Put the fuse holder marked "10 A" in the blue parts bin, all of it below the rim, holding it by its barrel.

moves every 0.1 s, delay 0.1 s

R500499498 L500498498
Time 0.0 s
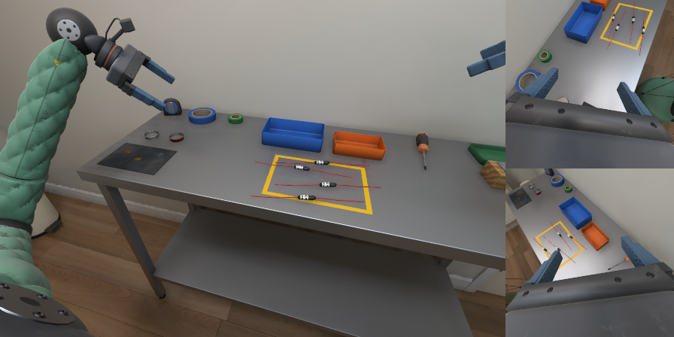C537 R608533372449563559570491570110e675583255 L441558399573566519502525403110e347618329

R494504497
R483513495
R472523493499500501500 L501499499
R465529492
R462532491499499501500
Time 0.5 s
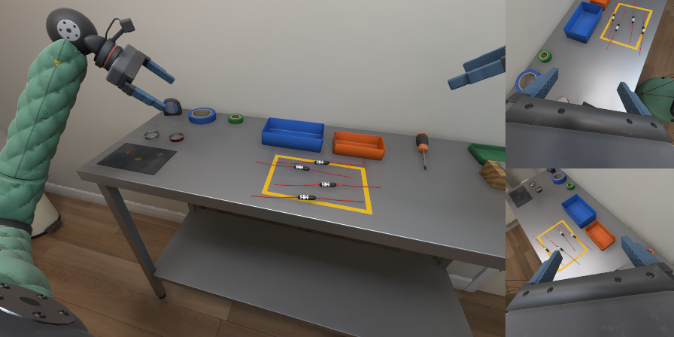C537 R599540370449563558571492570110e675586255 L441558399573566518502525403110e347618329

R460533491499499502500
R460533491
R460533491
R459533490499499501500
R459534490
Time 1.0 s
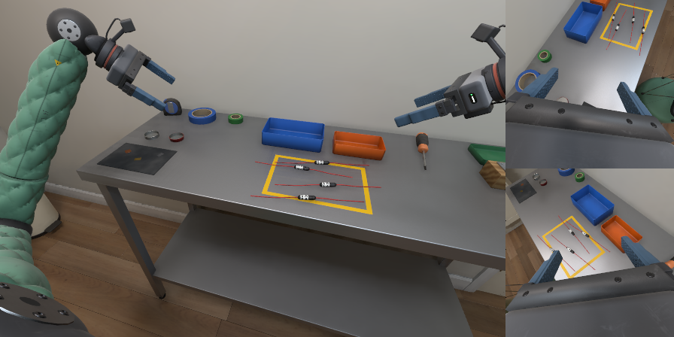C537 R578559366447563557570494571110e672596255 L441558399573566518502525403110e347618329

R460533491499499501500
R460533491499500502500
R459533491499500502500
R459534490499499501500
R461532491499499501500
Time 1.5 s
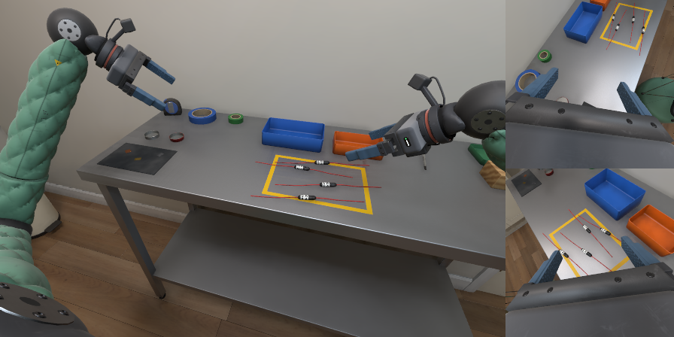C537 R556577362445563556570497572110e666608259 L441558399573566518502525403110e347618329

R462531491
R467527492499500501500
R474521493
R485511495
R493505497
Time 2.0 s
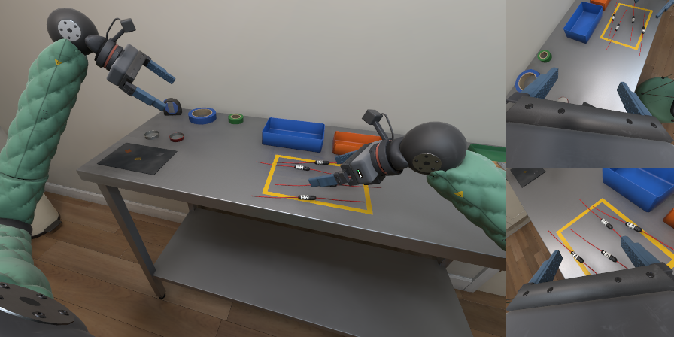C537 R540591359444563554569499572110e658618264 L441558399573566518502525403110e348617329

hold
R500499499
hold
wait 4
R501497498
R501497497
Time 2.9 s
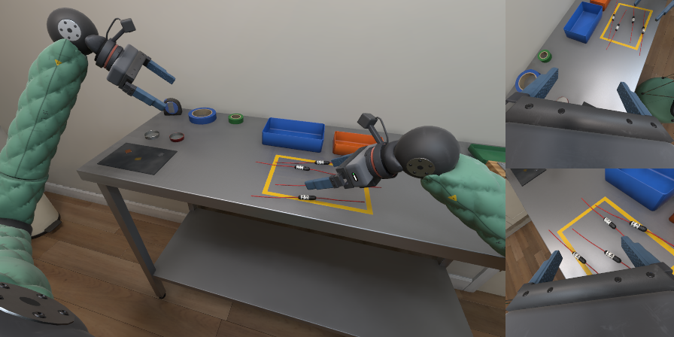C537 R538593358444563554569500572110e657619265 L441558399573566518502525403110e348618330

hold
hold
hold
Re503495500
Re510483499
Re515473498
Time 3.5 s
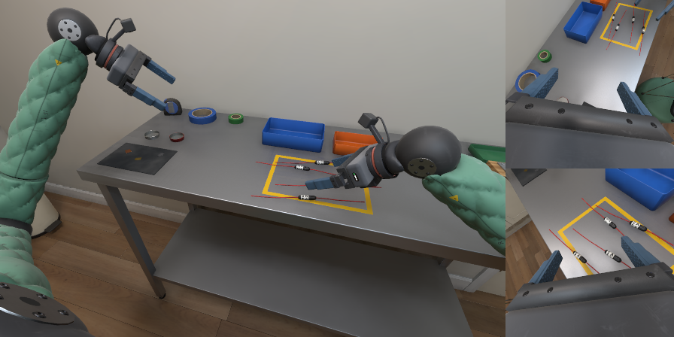C537 R538592358444563554569500572110e658618264 L441558399573566518502525403110e348617330

Re517468498
Re516467498
Re515467498
Re512471498
Re510471499
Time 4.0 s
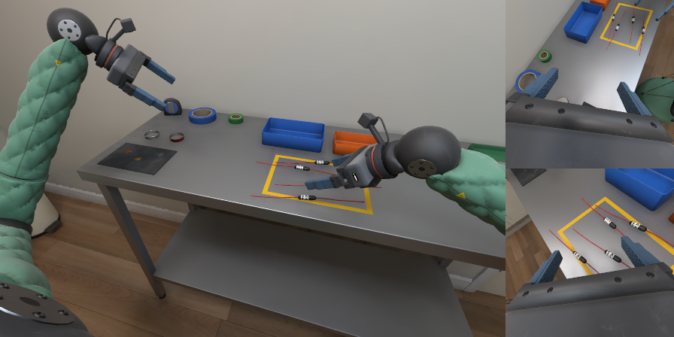C537 R538592358444563554569499572110e667601263 L441558399573566518502525403110e347618330

Re510469499
Re510467499
Re507469500
R501498499e506469500
Re504469501
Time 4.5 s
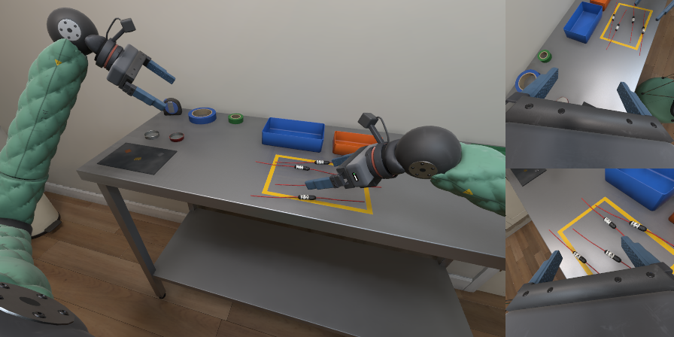C537 R538592358444563554569499572110e672584262 L441558399573566518502525403110e347618329

Re505468500
Re504468500
Re501479501
hold
hold
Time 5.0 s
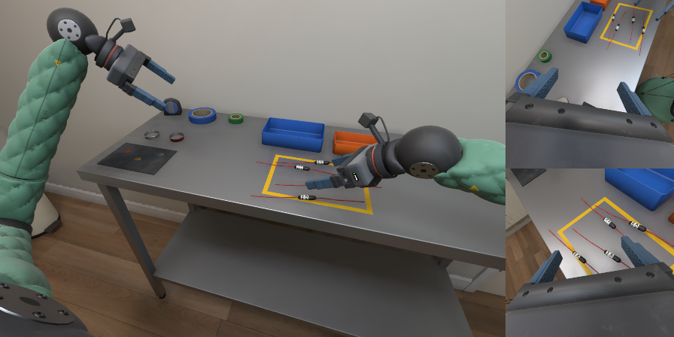C537 R538593358444563554569499572110e674568261 L441558399573566518502525403110e348618329

hold
hold
hold
R499501506500495501472
R497504514501491502460
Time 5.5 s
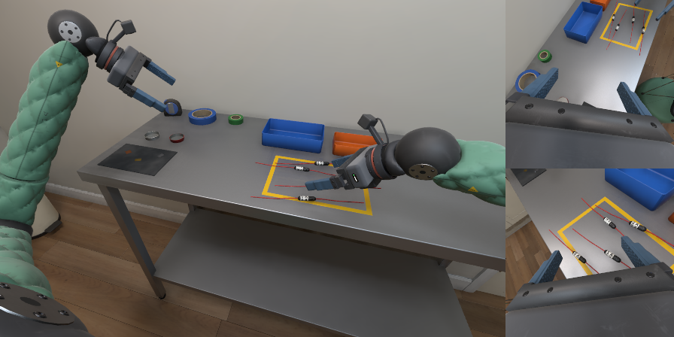C537 R538593358444563554569500572110e674569261 L441559399573566518502525403110e348618329

R496506521501487503460
R495508525501485503460
R495508526502484502460
R495508526502484502460
R495507526502484503478
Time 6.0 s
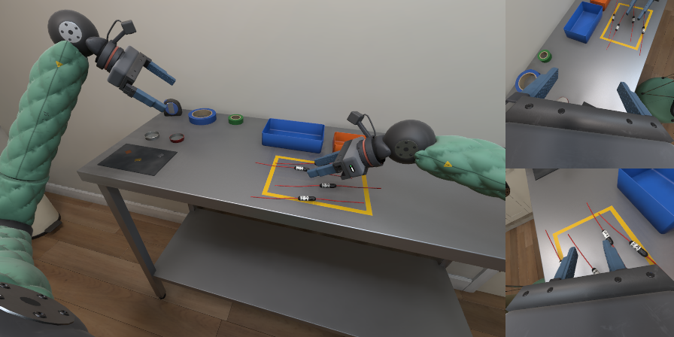C537 R535598371429560538548501588037e671574267 L441559399573566518502525403110e348618329

R495507526502484503500
R496506521501487502500
R497504514501491501500
R499501507501495501500
R500500502
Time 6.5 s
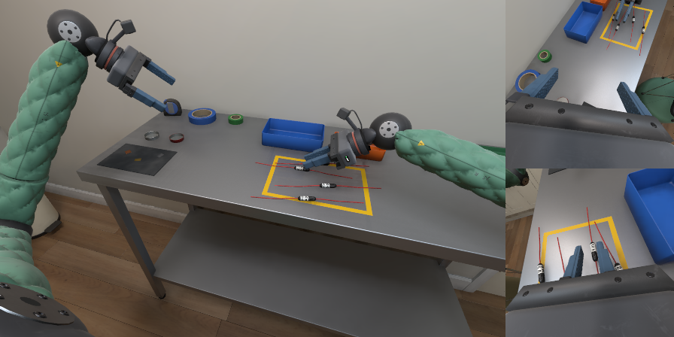C538 R533602382420556521526500597026e662585277 L441559399573566518502525403110e348618329

hold
hold
hold
R496505500
R493512501500499500500
R493513501
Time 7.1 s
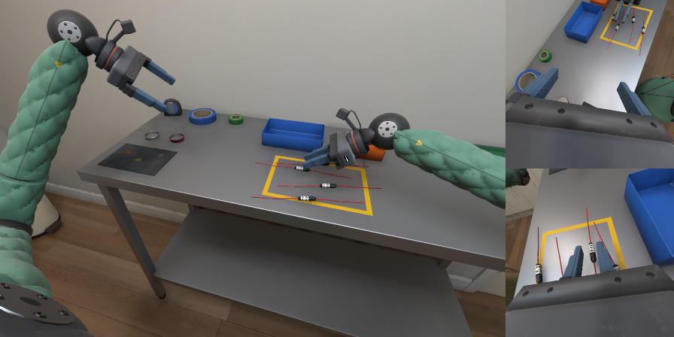C537 R532602383420556521526500597026e661586278 L441559399573566518502525403110e348618329

R495509501501500499500
L500497498
R500500499500500500500
L500498498
R500499499500500500482
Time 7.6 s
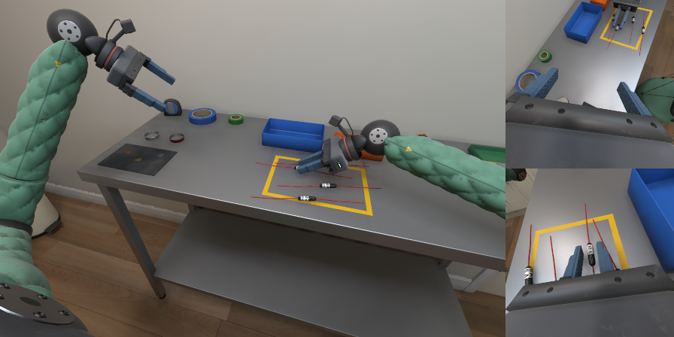C538 R530607384420556521525500597026e660588280 L441559399573566518502525403110e348618329

hold
hold
hold
R501498498
hold
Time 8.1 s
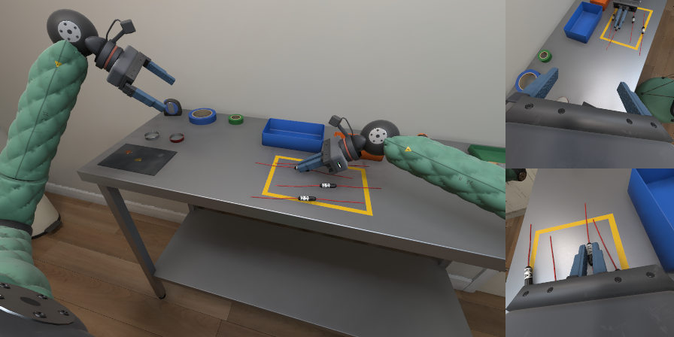C538 R530607384420556521525500597011e659589280 L441559399573566518502525403110e348618329

hold
hold
R502489499
R505479498500500501500e501493502
R507468497e503485502
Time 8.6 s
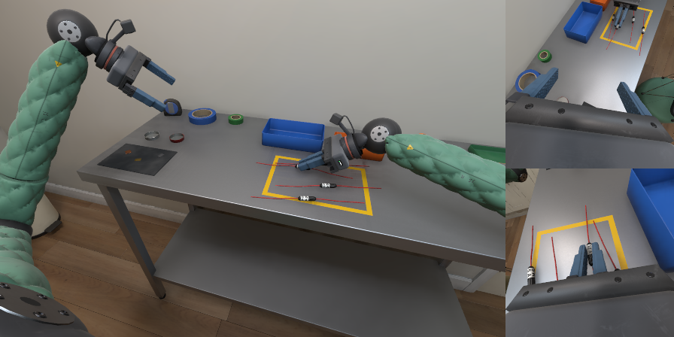C538 R530606384420556521525500597011e660588280 L441559399573566518502525403110e348618329

R509460497
R509456503500501500500
R510458511500503499500
R509467526500506499500
R508476540500510499500
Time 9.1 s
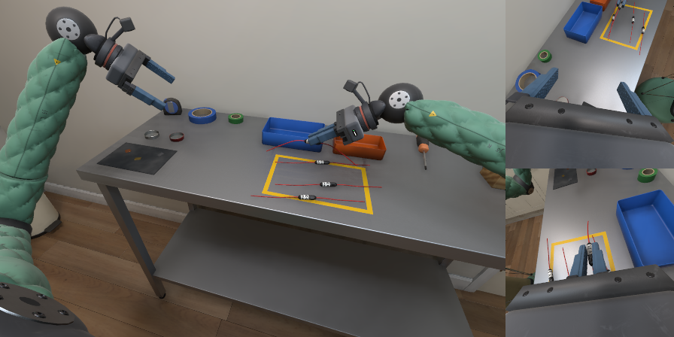C537 R535586386420556522527500596011e662576281 L441558399573566518502525403110e347617329

R506484548500512499500
R505489545500511498500
R504492536500509498500e484486520
R503495523500507499500
R502496511
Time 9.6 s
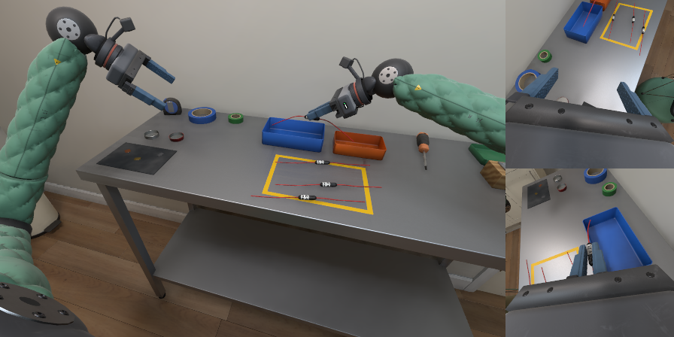C538 R538578408427559534543500590011e655567290 L441558399573566518502525403110e347617329

L501498498
hold
hold
hold
hold
R497507499500500499500
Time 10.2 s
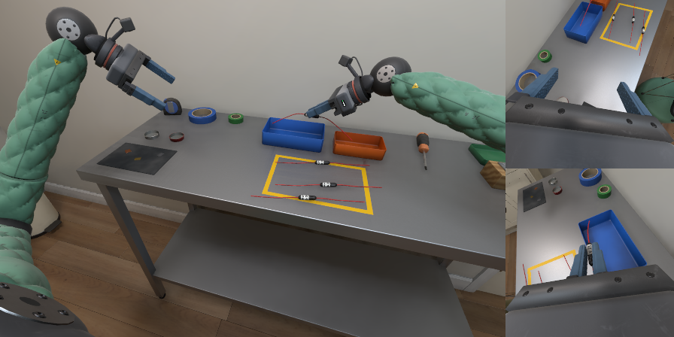C538 R538577411428559537546500589011e654566291 L441558399573566518502525403110e347617329

R493516500499501498500
R488523503498502497500
R485522508498503496500
R483515517499505497500
R481507525500507498500 L500498498
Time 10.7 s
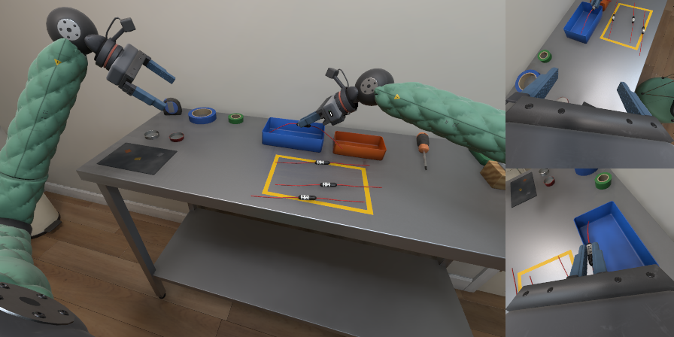C538 R532587414432563538549500587011e651566295 L441558399573566518502525403110e347617329

R481503529500508499500
R482501530500509499500
R483503530499509499500e470489526
R485505527499508498500e471489524
R493512518496506493500e472492522
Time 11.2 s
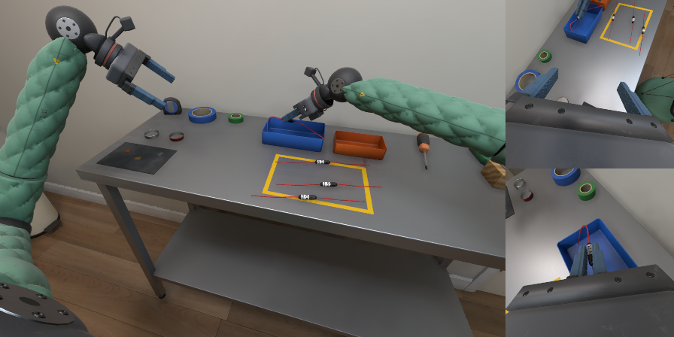C538 R523590428439565545560501580011e638561306 L441557399573566518502525403110e347617329

R501519509492503489500e474490519 Le502500499
R507524502490501488500
R507523500491500489500
R505517500494500492500
R502513499
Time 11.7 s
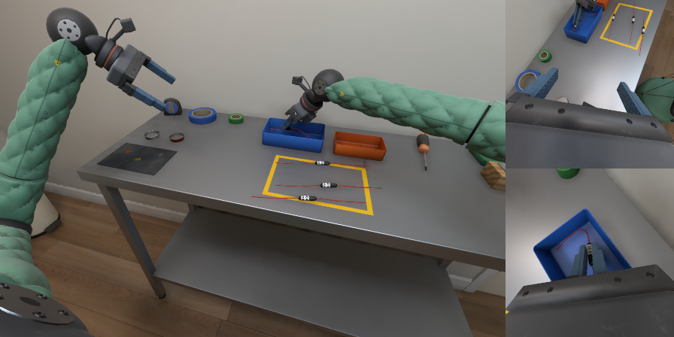C538 R523602434455581538564500577011e628556313 L442558398573566518502525403110e348618329

R501505499
R501501498
hold
hold
R500498499500500500515
hold
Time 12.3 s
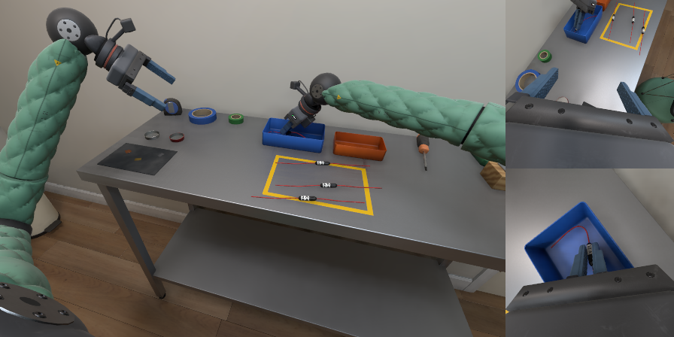C538 R524605434456582537564500577011e627556314 L442558398573566518502525403110e348618329

hold
hold
R501497498
R503490497
R506480496501500501500
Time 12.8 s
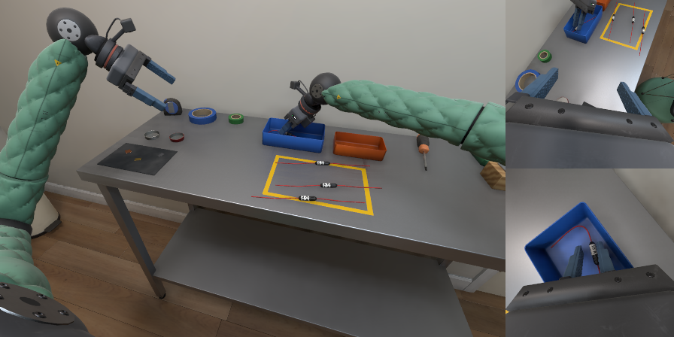C538 R524605434456582537564500577026e627556314 L442558398573566518502525403110e348617329

R510469493502501502500
R514462490503501504534
R517457486505502505500
R519458482506504507500
R519460480507504508500
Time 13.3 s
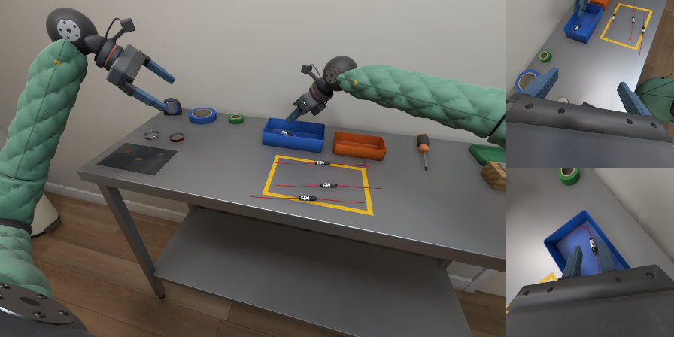C538 R529590430453578541565500576040e635551308 L442558398573566518502525403110e348618329

R518463481507504507500
R514470485505503506500e516496485
R509480489503502504500
R504490494
L500498499
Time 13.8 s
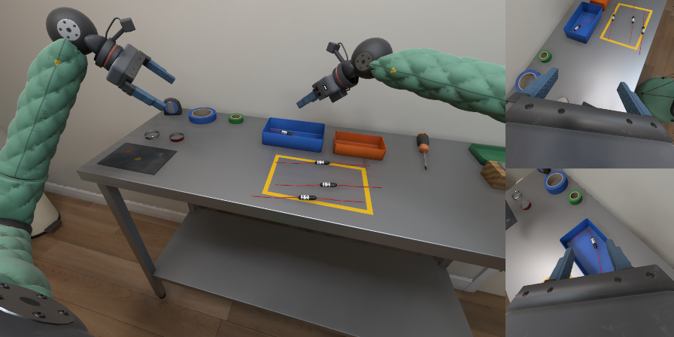C538 R537573423448568552570500571060e647546297 L441558399573566518502525403110e347617329

hold
hold
R501498498
hold
hold
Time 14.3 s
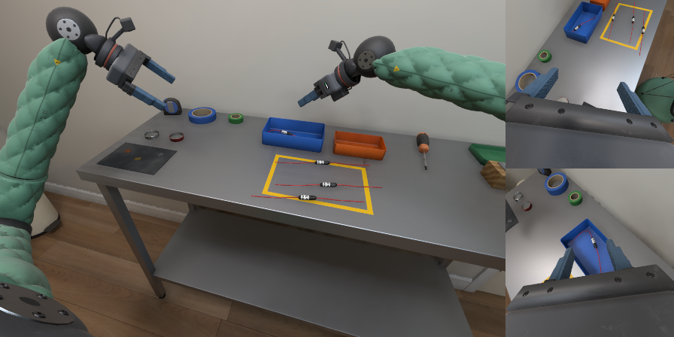C538 R537572422448567552570500571060e648546297 L441558399573566518502525403110e347617329

hold
hold
hold
hold
hold
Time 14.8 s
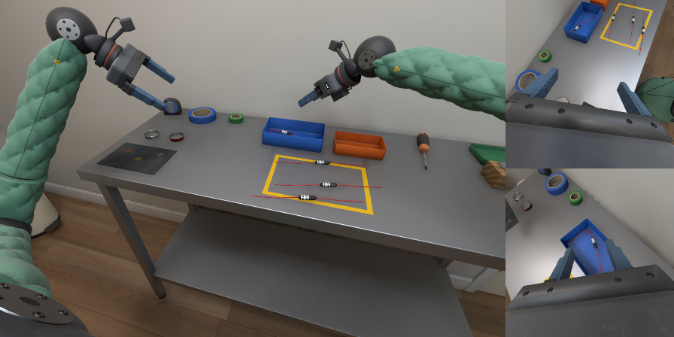C538 R538572422448567552570500571060e648546297 L441558399573566518502525403110e347617329

hold
hold
hold
hold
hold
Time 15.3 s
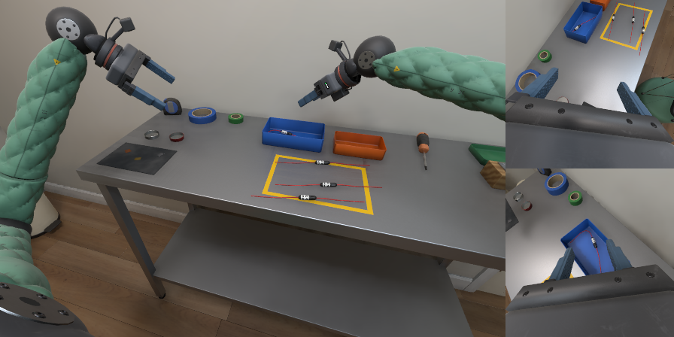C538 R538572422448567552570500571060e648546297 L441558399573566518502525403110e347617329

done
